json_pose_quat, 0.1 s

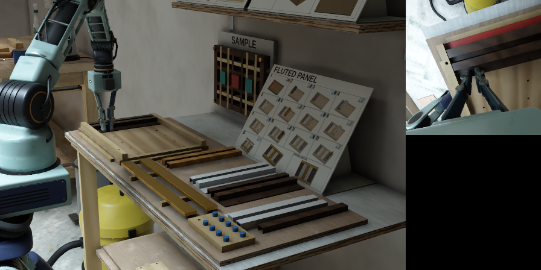R 381 437 911, 0 0 -100, 100 0 0, 10. Base. Camera -220 -1288 1418, 47 83 -29, 87 -49 0
{"arm": {"position": [0.381, 0.437, 0.911], "rotation": [0.000, 0.708, 0.706, 0.001], "gripper": 0.010}, "base": [0.000, 0.000, 0.000]}

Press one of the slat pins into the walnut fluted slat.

{"arm": {"position": [0.381, 0.437, 0.913], "rotation": [0.001, 0.708, 0.706, 0.001], "gripper": 0.000}}
